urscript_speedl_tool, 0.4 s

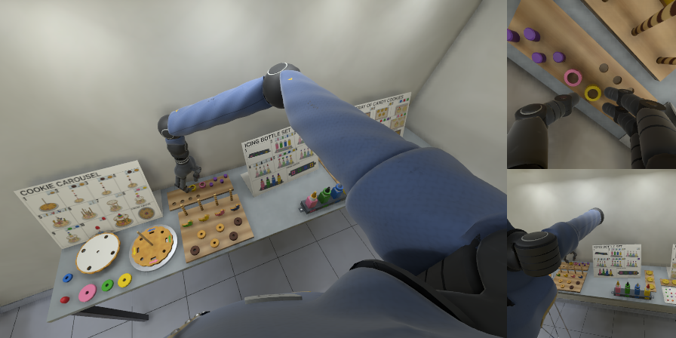R -311 820 582, -3 100 3, -51 0 -86, 40, tips 0 -32 177, 15 31 178, -15 30 179. Base. Head -15 50. Camera 886, 0 77 64, 100 0 0

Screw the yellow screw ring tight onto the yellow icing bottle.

speedl(in_tool([0.000, 0.001, 0.030, 0.00, 0.00, 0.00]), a=5)
rq_move(187)
set_thumb([0.000, 0.000, 0.000])
set_index([0.000, 0.000, 0.000])
set_middle([0.000, 0.000, 0.000])
set_base([0.000, 0.000, 0.000])
set_head([0.00, 0.00])
